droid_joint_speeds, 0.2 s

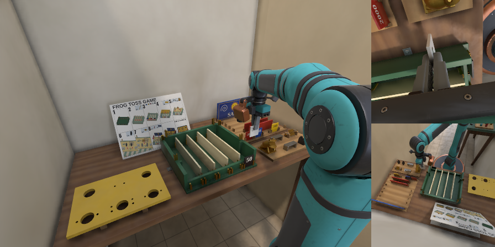R joints 33 -10 110 0 80 -122, 470 -270 960, 0 -1 -100, -100 2 0, 4. Base. Camera -73 333 1354, 83 -36 -43, -43 -90 -6

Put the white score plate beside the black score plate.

[-0.31, -0.33, 0.29, 0.00, 0.04, 0.31, 1.00, 0.000, 0.000, 0.00]
